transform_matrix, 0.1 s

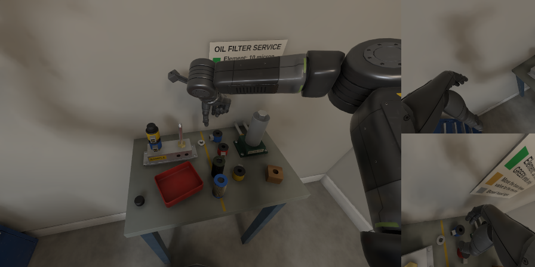R 574 -161 934, 1 1 -100, 74 -68 0, 51, tips 15 14 124, 23 82 125, 6 79 125, -10 40 66, -21 39 59. L 468 369 1188, 0 0 -100, -100 0 0, 96, tips 15 12 123, 21 -106 124, 4 -106 125, -13 -107 122, -28 -104 102. Base. Head -12 38. Camera 135 -16 1306, 69 -17 -70, -21 -98 3
right matrix: 0.677 0.736 0.006 0.574 0.736 -0.677 0.006 -0.161 0.009 0.000 -1.000 0.934; gripper: 0.051; thumb: 0.015 0.014 0.124; index: 0.023 0.082 0.125; middle: 0.006 0.079 0.125; ring: -0.010 0.040 0.066; little: -0.021 0.039 0.059
left matrix: 0.001 -1.000 -0.002 0.468 -1.000 -0.001 0.000 0.369 0.000 0.002 -1.000 1.188; gripper: 0.096; thumb: 0.015 0.012 0.123; index: 0.021 -0.106 0.124; middle: 0.004 -0.106 0.125; ring: -0.013 -0.107 0.122; little: -0.028 -0.104 0.102
base: 0.000 0.000 0.000
head: -0.217 0.663

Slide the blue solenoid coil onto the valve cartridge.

right matrix: 0.605 0.796 0.001 0.582 0.796 -0.605 0.001 -0.191 0.001 0.000 -1.000 0.904; gripper: 0.054; thumb: 0.014 0.012 0.124; middle: 0.006 0.081 0.125; little: -0.021 0.039 0.060
left matrix: 0.001 -1.000 -0.003 0.468 -1.000 -0.001 0.000 0.369 0.000 0.003 -1.000 1.188
